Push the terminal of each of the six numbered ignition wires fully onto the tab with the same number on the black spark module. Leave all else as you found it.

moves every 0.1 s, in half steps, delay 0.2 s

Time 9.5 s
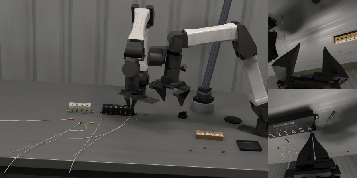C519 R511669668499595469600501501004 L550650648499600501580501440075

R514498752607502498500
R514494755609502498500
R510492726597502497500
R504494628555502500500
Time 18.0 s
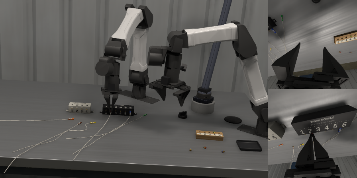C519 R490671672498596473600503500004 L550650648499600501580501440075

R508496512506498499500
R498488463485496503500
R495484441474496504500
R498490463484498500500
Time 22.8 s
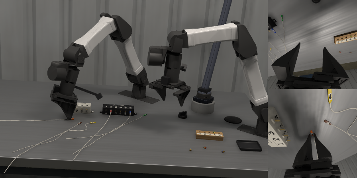C519 R448675658470595489526497403013 L550650648499600501580501440075

R502510498500498498487
hold
hold
hold
hold
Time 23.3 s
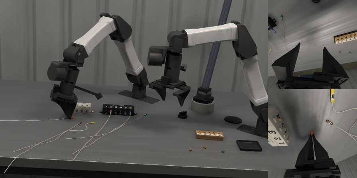C519 R448675658470595490526498403005 L550650648499600501580501440075

hold
R509490504503498495500
R516470510506494493500
R517454506505478495500
R522448503502460498500
R540452497500438502500
R561460493497420503500
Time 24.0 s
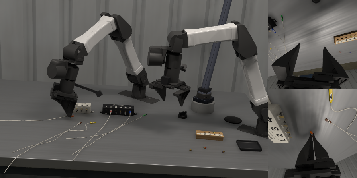C519 R449671658471595490529499404004 L550650648499600501580501440075

R588472493497406505500
R605480491496396507500
R618490494496390507500
R622496495499390506500
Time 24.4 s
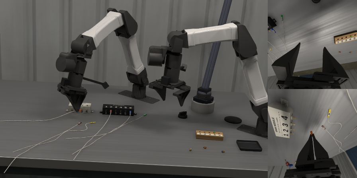C519 R460665659475595480563500422004 L550650648499600501580501440075

R625502500499390506500
R625504502499394504500
R616504504499404504500
R604506501499416504500
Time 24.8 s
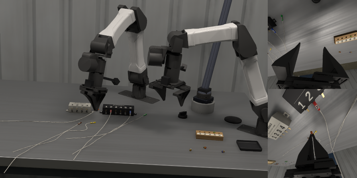C519 R477665659485595471590501457004 L550650648499600501580501440075

R580508498497436503500
R558512497495454503500
R530516503
R510520510
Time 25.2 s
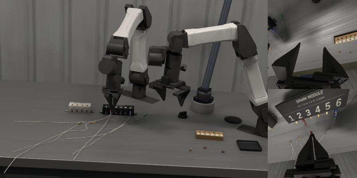C519 R494666661497595469600503497004 L550650648499600501580501440075

R498516518496494501500
R495510521498498500500
R496504516
hold
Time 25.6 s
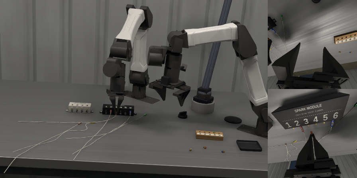C519 R496669664498595469600503501004 L550650648499600501580501440075

R500500502498498500500
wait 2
R501500504500498500500
R501500513502496500500
R500500516
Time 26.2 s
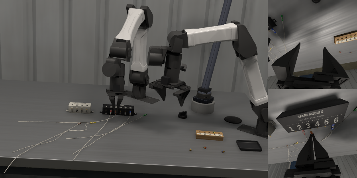C519 R495670666498595469600503501004 L550650648499600501580501440075

R500500518502498500500
R502502527508500500500
R507504534513500499500
R507504534515500497500
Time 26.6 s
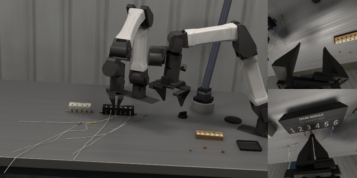C519 R495670667498595469600503501004 L550650648499600501580501440075

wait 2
R516506594540502495500
R524506655566504490500
R532500702587504489500
R536494736601504488500
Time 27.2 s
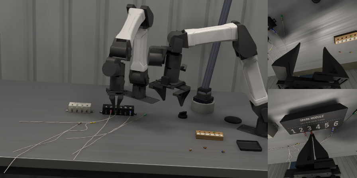C519 R495670668497596471600503501004 L550650648499600501580501440075

R538490740605504489500
R535490715594502491500
R518492619550502495500
R503492521508500502500
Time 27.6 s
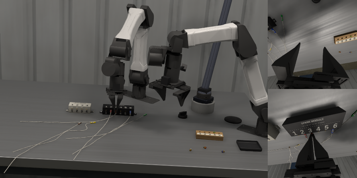C519 R496671672499596473600502500004 L550650648499600501580501440075

R497486469485498503500
R496484446475496502500
R499488467484498500500
R501496494494500499500
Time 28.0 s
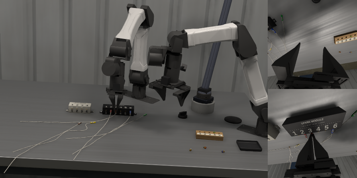C519 R495670670497596471600503500004 L550650648499600501580501440075

R503498505500500500500
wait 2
R501498504500500498510
R501498504500500498509
hold
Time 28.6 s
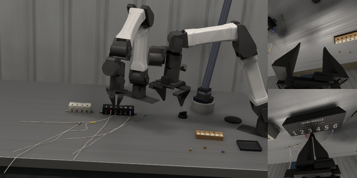C519 R495670669497595469600503501004 L550650648499600501580501440075

hold
R505496503
R508484510505500497500
R509472512509502496500
R502468498507512497500
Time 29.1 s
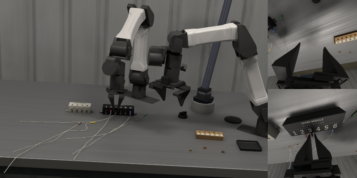C519 R495669670497595469600503501013 L550650648499600501580501440075

R491472484502526498500
R481482473498548500500
R471490465496568499500
R465494457494588499500
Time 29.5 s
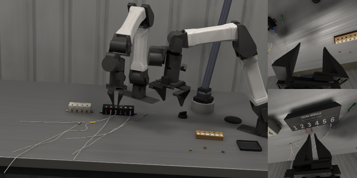C519 R494665667496595470600503494013 L550650648499600501580501440075

R459498454494602499500
R459500454495610497500
R460504458497612497500
R461506462497612495500
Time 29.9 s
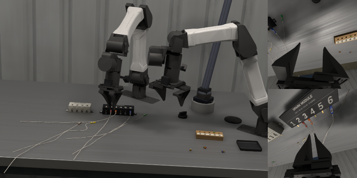C519 R490664662487595471593501462013 L550650648499600501580501440075

R464508467499610496500
R468510470499600496500
R471512473501588496500
R473512475498570498500
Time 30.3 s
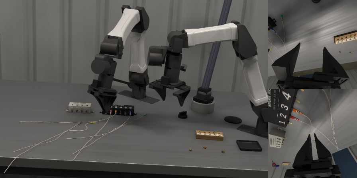C519 R485665655477595478565498424013 L550650648499600501580501440075

R475514476496550499500
R477524474494526501500
R480536473493508503500
R484542480
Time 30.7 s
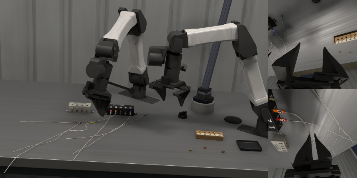C519 R481667651472595485537496407013 L550650648499600501580501440075

R490540490498498502500
R491526502
R491512512498496500500
R488504524
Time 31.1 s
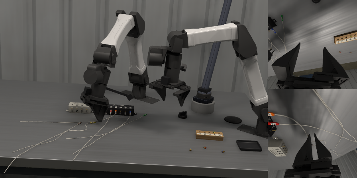C519 R479673650472595485536496407013 L550650648499600501580501440075

R489500530
R490498526498496502500
R493498521498498500500
R498500508500500500500
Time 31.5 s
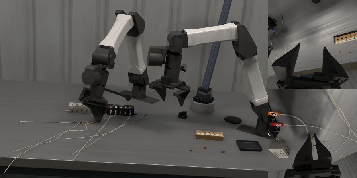C519 R478674654472595486536496407013 L550650648499600501580501440075

R505502497502504500500
R507502487
R506502485502502500500
R502502490
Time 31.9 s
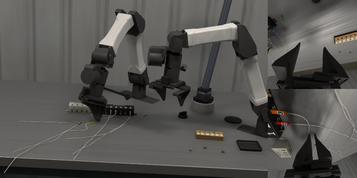C519 R478674655472595486536496407013 L550650648499600501580501440075

hold
hold
hold
R491500502504494499500
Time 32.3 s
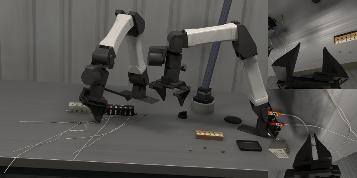C519 R478674653472595486536496407013 L550650648499600501580501440075

R484500498504486499500
R473500494
R469502491502486498500
R470504487500492500500
R479504485498496502500
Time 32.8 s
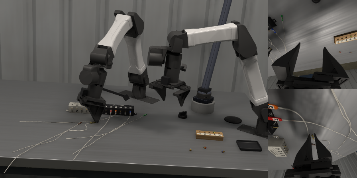C519 R475674652472595485539497408013 L550650648499600501580501440075

R490508490
R497510495498498500500
R498510498
R500510500500498498500
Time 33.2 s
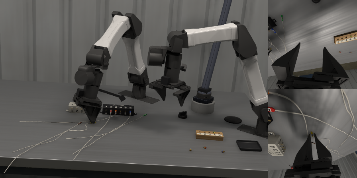C519 R472674651472595485540497408013 L550650648499600501580501440075

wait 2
R498504500
R498500500
R496504499
R496508499
R496510499
hold
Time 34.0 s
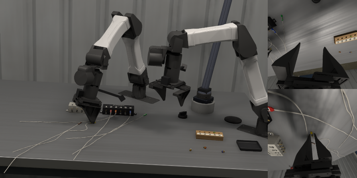C519 R472674651473595485540497408013 L550650648499600501580501440075

hold
R497508497500498500487
hold
hold
hold
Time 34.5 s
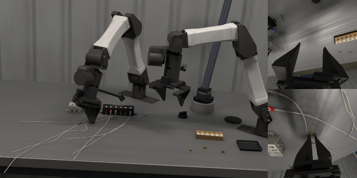C519 R472675652473595486540498409005 L550650648499600501580501440075

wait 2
R507492506503496497500
R513476515507488495500
R515462514507472495500
R518452512505454497500
R530452511502434498500
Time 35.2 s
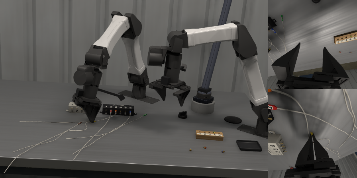C519 R472673652474595486543498410005 L550650648499600501580501440075

R548456513502418500500
R571466514499404504500
R586478518497396505500
R593490523497392505500
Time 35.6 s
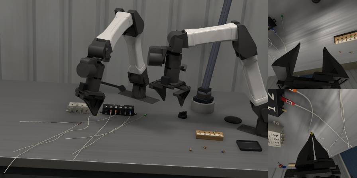C519 R478666653478595479568499427005 L550650648499600501580501440075

R595498524497392505500
R591502523497398505500
R586508520497406505500
R568512516495422505500
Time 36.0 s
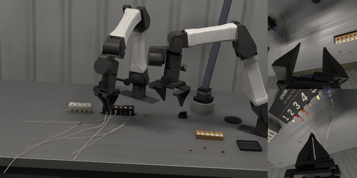C519 R490665657487595472592501461005 L550650648499600501580501440075

R549518509493438505500
R524520512493460503500
R507520516495476503500
R496516519498490502500
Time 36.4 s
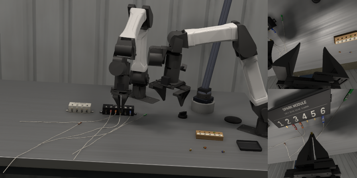C519 R501668662497595469600502498005 L550650648499600501580501440075

R491510521500496500500
R493504515
hold
R500498502498498500500
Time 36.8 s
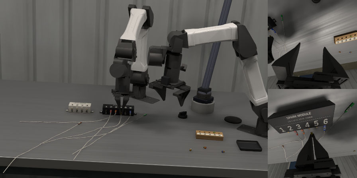C519 R501670665498595469600503501005 L550650648499600501580501440075

hold
hold
R500500510502498498500
R501500521504496499500
R501500523
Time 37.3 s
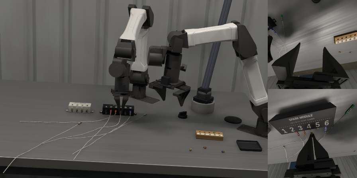C519 R500670666498595469600503501005 L550650648499600501580501440075

R503500523504498499500
R504502528509498498500
R505504534513500499500
R504504536515500499500
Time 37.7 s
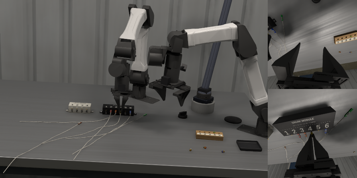C519 R500670668498595470600503501005 L550650648499600501580501440075

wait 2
R510506591538502496500
R518510648563504494500
R524504692582504492500
R528500726596504491500
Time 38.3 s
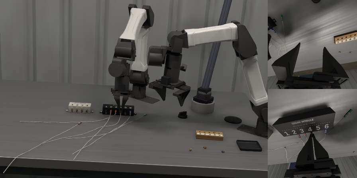C519 R500670669498596471600502501005 L550650648499600501580501440075

R528496730598502492500
R524492702588502493500
R509494605546500498500
R494494507502498502500
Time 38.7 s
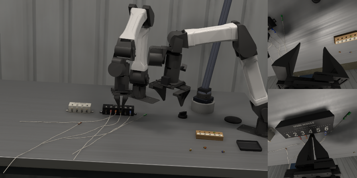C519 R501671672499597474600501501005 L550650648499600501580501440075

R489488460483498504500
R490486444474496504500
R494492464483498502500
R498498489496498501500
R498500500500498500500
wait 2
R498498500500498500510
R498498500500498502509
hold
